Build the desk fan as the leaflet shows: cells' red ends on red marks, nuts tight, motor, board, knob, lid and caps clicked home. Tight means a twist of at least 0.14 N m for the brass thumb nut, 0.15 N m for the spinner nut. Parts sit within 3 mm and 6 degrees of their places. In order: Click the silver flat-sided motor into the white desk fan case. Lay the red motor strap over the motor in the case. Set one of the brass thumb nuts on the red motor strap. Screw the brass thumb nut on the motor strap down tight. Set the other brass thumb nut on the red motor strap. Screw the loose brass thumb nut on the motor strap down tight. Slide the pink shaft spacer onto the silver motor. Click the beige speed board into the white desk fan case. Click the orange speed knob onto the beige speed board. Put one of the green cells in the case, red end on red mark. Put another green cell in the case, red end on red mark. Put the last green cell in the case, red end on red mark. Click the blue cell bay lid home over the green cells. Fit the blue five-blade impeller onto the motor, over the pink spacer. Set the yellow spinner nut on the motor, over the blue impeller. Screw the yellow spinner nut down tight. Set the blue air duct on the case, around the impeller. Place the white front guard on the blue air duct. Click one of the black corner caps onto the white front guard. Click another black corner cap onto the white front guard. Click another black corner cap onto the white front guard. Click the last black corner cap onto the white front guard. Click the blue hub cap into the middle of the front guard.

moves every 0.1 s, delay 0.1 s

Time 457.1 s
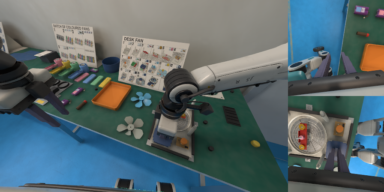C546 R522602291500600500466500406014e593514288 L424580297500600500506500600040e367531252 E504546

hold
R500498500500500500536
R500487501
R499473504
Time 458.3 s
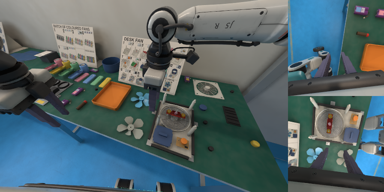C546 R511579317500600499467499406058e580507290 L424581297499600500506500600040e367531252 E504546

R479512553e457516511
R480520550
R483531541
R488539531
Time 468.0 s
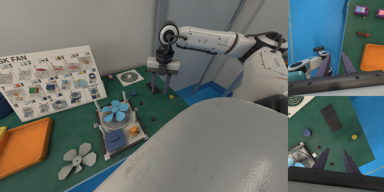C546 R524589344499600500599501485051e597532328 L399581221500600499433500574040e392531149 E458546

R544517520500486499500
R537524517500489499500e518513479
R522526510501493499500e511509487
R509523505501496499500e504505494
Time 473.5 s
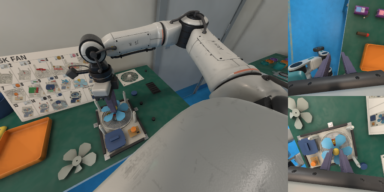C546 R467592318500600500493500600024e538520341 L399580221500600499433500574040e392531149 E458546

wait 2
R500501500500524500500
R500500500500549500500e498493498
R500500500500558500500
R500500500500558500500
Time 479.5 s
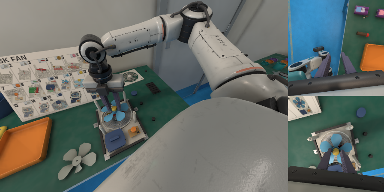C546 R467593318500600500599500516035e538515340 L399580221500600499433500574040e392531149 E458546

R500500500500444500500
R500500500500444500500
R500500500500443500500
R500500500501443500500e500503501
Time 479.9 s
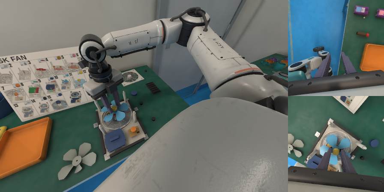C546 R466593318500600500553500585035e538518341 L399580221500600499433500574040e392531149 E458546

R500500500501456500465
R500500500500479500500
hold
R500500500
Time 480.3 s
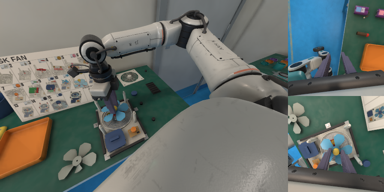C546 R467593318500600500504500600035e538520341 L399581221500600499433500574040e392531149 E458546

hold
hold
R500500500500513500500
R500500500500537500500
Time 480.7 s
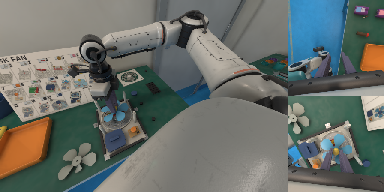C546 R467593318500600500507500600025e538520341 L399581221500600499433500574040e392531149 E458546

R500500500500553500500e499493498
R500500500500557500500
R500500500500558500500
R500500500500559499500e499492498
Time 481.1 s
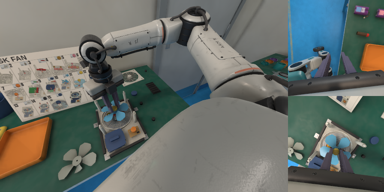C546 R466593318500600500575500566025e538518341 L399581221500600499433500574040e392531149 E458546

R500500500500559500500
R500500500500558500500
R500500500500558500500e499492497
R501500500500559500500
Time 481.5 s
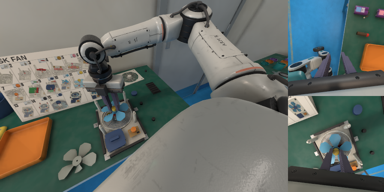C546 R466593318500600500599500484025e538515340 L399581221500600499433500574040e392531149 E458546

R501500500500559500500
R501500500500558500500e499491497
R501500500500558500500
R501500500500558500500
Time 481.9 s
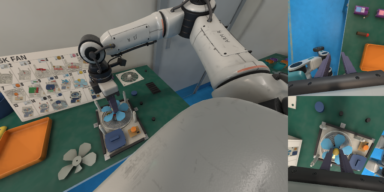C546 R466593318500600500549500413025e537511339 L399580221500600499433500574040e392531149 E458546

R501500500500558500500e499490496
R501500500500559500500
R501500500500559500500e499488495
R501500500500558500500
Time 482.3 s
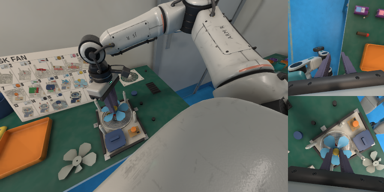C546 R466593319500600500464500407025e537507337 L399581221500600499433500574040e392531149 E458546

R501500499500558500500
R501500499500558500500e498488493
R501500499500558500500
R500500499500558500500
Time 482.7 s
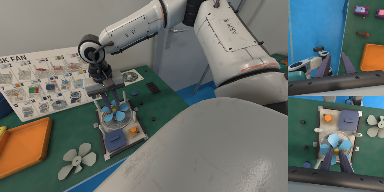C546 R466593318500600500405500469025e536502335 L399580221500600499433501574040e392531149 E458546

R500500499500559500500e497486492
R500500499500559500500
R500500499500558500500
R500500499500558500500e496484489
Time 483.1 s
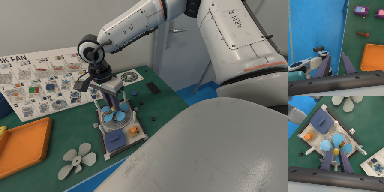C546 R466593318500600500416500554025e535497331 L399580221500600499433500574040e392531149 E458546

R500500500500545500500
R500500500500521500500
R500500500500505500500
hold
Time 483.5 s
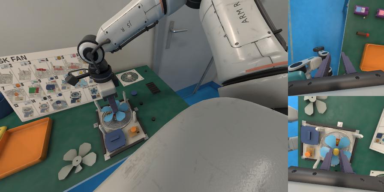C546 R467593318500600500454500589025e533492328 L399581221500600499433500574040e392531149 E458546

hold
R500500500500500500510
hold
hold
hold
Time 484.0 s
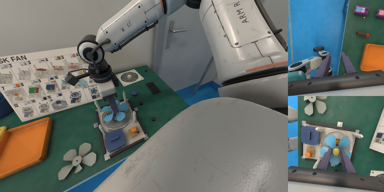C546 R467593318500600500454500589035e533492328 L399581221500600499433500574040e392531149 E458546

R500500500500487500500
R500500500500463500500
R500500500500447500500
R500500500500443500500
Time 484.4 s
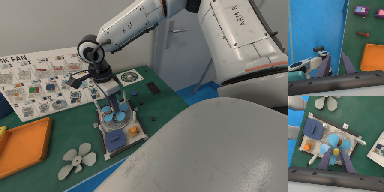C546 R467593318500600500425500567035e534494329 L399581221500600499433500574040e392531149 E458546

R500500500500442500500
R500500500500442500500e505512508
R500500500500442500500
R500500500500442500500
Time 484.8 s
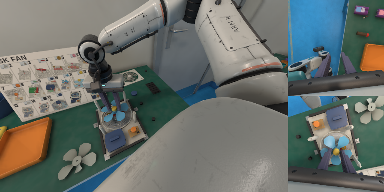C546 R467593318500600500401500485035e536500334 L399581221500600499433500574040e392531149 E458546

R500500500500442500500e502509505
R500500500500442500500
R500501500500442500500
R500501500499442500500
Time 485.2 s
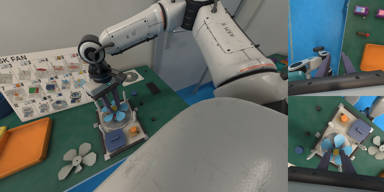C546 R467593318500600500449500414035e537505336 L399581221500600499433500574040e392531149 E458546

R500500500499442500500e501509504
R500500500500442500500
R500500500500442500500
R500500500500442500500
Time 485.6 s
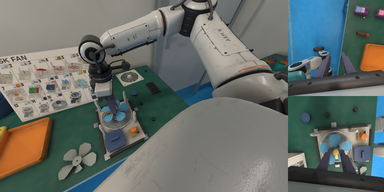C546 R467593318500600500534500406035e537510338 L399581221500600499433500574040e392531149 E458546

R500500500500442500500e501506502
R500500500500441500500
R500500500500441500500
R500500500500442500500e500507502
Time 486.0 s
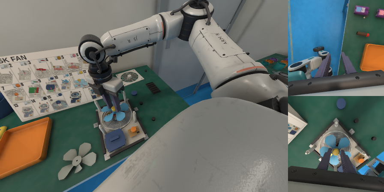C546 R466593318500600500594500467035e538513340 L399581221500600499433500574040e392531149 E458546

R500500500500442500500
R500500500500442500500
R500500500500442500500e501506502
R500500500500442500500
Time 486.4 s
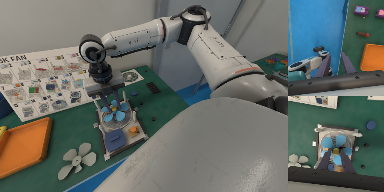C546 R467593318500600500585500552035e538517341 L399580221500600499433500574040e392531149 E458546

R500500500500442500500
R500501500500442500500e500504501
R500501500501455500465
R500500500501478500500
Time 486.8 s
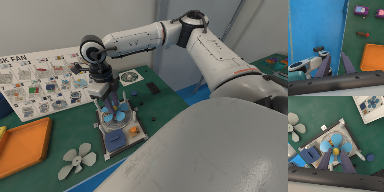C546 R467593318500600500517500599035e538520341 L399581221500600499433500574040e392531149 E458546

hold
hold
hold
hold
R500500500500514500500
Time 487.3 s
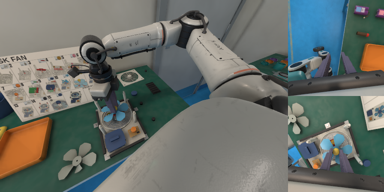C546 R467593318500600500506500600025e538520341 L399581221500600499433500574040e392531149 E458546

R500500500500537500500
R500500500500553500500
R500500500500557500500e499492498
R500500500500558500500
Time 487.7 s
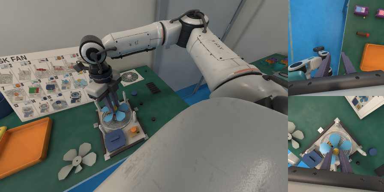C546 R467593318500600500551500586025e538519341 L399581221500600499433500574040e392531149 E458546

R500500500500559500500
R500500501500559500500e498492497
R500500501500558500500
R500500501500558500500
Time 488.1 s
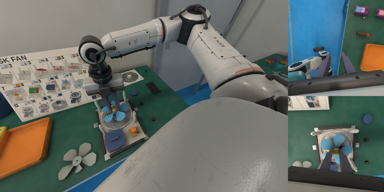C546 R466593318500600500599500515025e537516340 L399581221500600499433501574040e392531149 E458546

R500500500500559500500e501492498
R501500500500559500500
R501500500500558500500
R501500500500558500500e500491497
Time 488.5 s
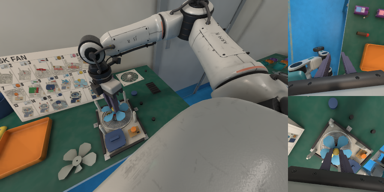C546 R466593318500600500574500433025e537513339 L399581221500600499433500574040e392531149 E458546

R501500500500558500500
R501500500500558500500e500489496
R501500500500559500500
R501500500500559500500
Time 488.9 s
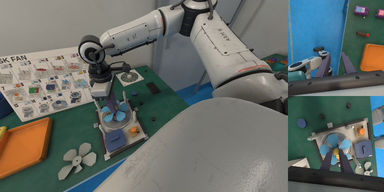C546 R466593318500600500495500400025e537509338 L399581221500600499433500574040e392531149 E458546

R501500499500558500500e498488494
R501500499500558500500
R501500499500558500500
R501500499500558500500
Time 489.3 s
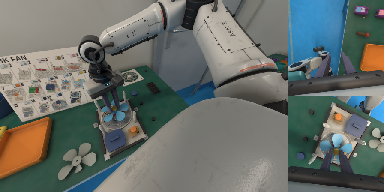C546 R466593319500600500419500441025e536504335 L399581221500600499433501574040e392531149 E458546

R501500499500558500500e497486492
R500500499500558500500
R500500499500559500500
R500500499500559500500
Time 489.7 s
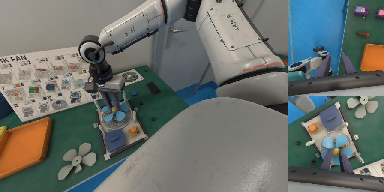C546 R466593319500600500403500525025e535498332 L399581221500600499433500574040e392531149 E458546

R500500499500558500500
R500500499500545500500
R500500499500522500500
hold
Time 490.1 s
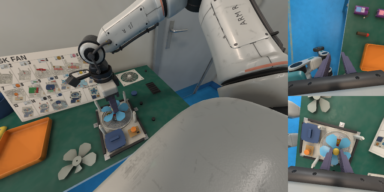C546 R467593319500600500452500587025e534493329 L399581221500600499433500574040e392531149 E458546

hold
R500500500500499500510
hold
hold
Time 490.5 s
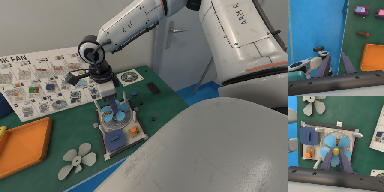C546 R467593318500600500456500590025e534493329 L399581221500600499433501574040e392531149 E458546

hold
R499500500500496500500
R499500500500475500500e501504503
R500500500500453500500
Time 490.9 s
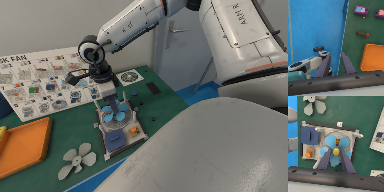C546 R466593318500600500454500589035e534493329 L399581221500600499433500574040e392531149 E458546

R501500500500443500500
R500500500500442500500
R500500500500442500500
R500500500500441500500e503511507
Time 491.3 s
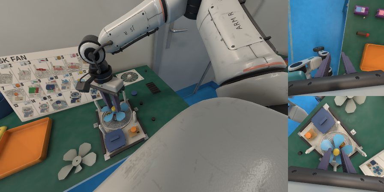C546 R467593318500600500405500530035e535499333 L399580221500600499433500574040e392531149 E458546

R500500500500441500500
R500500500500442500500
R500500500500442500500
R500500501500441500500e502509504
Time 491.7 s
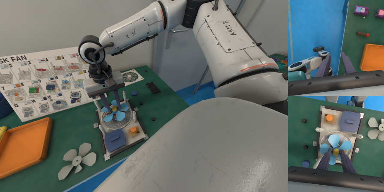C546 R467593318500600500417500445035e536504336 L399581221500600499433500574040e392531149 E458546

R500500500500441500500
R500500500500442500500
R500500500500442500500
R500500500500441500500e501507503
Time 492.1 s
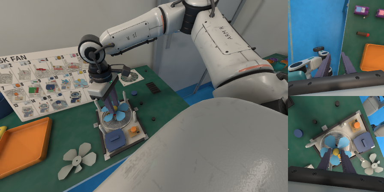C546 R467593318500600500491500400035e537509338 L399580221500600499433500574040e392531149 E458546

R500500499499441500500
R500500500500442500500
R500500501500442500500
R500500500500441500500e500506502
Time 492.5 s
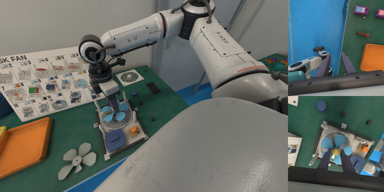C546 R467593318500600500571500430035e538513339 L399580221500600499433500574040e392531149 E458546

R500501500500441500500
R500500500500442500500
R500500500500442500500e499506501
R499500500500441500500
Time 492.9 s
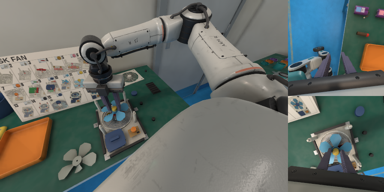C546 R467593318500600500599500512035e538516340 L399581221500600499433500574040e392531149 E458546

R500500500500441500500
R500500500500442500500e499504501
R500500500500442500500
R500500500501445500465
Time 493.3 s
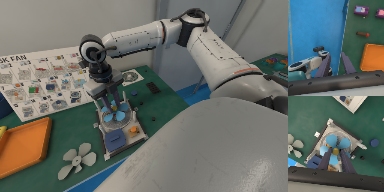C546 R467593318500600500554500584035e538519341 L399580221500600499433500574040e392531149 E458546

R500501500501466500500
R500500500500488500500
hold
hold
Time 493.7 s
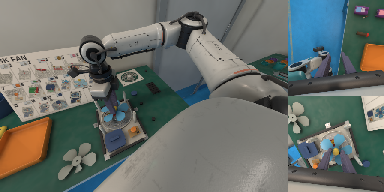C546 R466593318500600500504500600035e538521341 L399581221500600499433500574040e392531149 E458546

hold
R500500500500504500500
R500500500500525500500
R500500500500547500500e499493498
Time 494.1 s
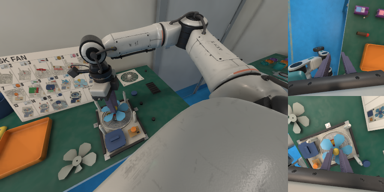C546 R467593318500600500506500600024e538521341 L399581221500600499433500574040e392531149 E458546

R500500500500557500500
R500500500500559500500
R500500500500559500500e499493498
R500500500500559500500
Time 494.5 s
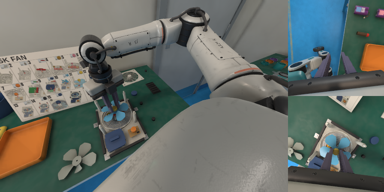C546 R466593318500600500575500566024e538518341 L399580221500600499433500574040e392531149 E458546

R500500500500559500500
R500500500500559500500e500492498
R500500500500559500500
R500500500500559500500
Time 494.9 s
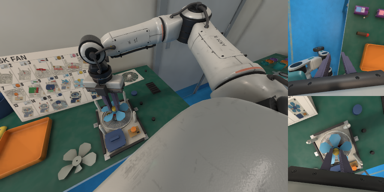C546 R466593318500600500598500483024e538515340 L399580221500600499433500574040e392531149 E458546

R501500500500558500500e500491497
R501500500500558500500
R501500500500559500500
R500500500500559500500e499490496
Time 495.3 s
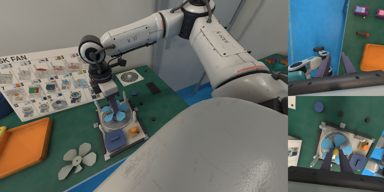C546 R466593318500600500549500413024e537511339 L399581221500600499433501574040e392531149 E458546

R500500500500559500500
R501500500500559500500
R501500500500559500500e500490496
R501500500500559500500
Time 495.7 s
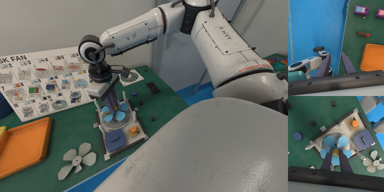C546 R466593318500600500462500407024e537508337 L399580221500600499433501574040e392531149 E458546

R500500499500558500500
R500500499500558500500e498487493
R500500499500559500500
R500500500500559500500
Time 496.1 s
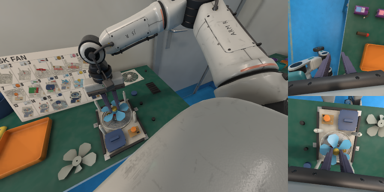C546 R466593318500600500404500471024e536502335 L399580221500600499433501574040e392531149 E458546

R500500500500559500500
R500500500500559500500e496485491
R500500500500558500500
R500500500500554500500
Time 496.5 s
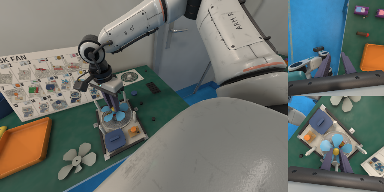C546 R466593318500600500418500557024e535497331 L399580221500600499433500574040e392531149 E458546

R500500500500534500500
R500500500500512500500
R500500500500502500500
hold
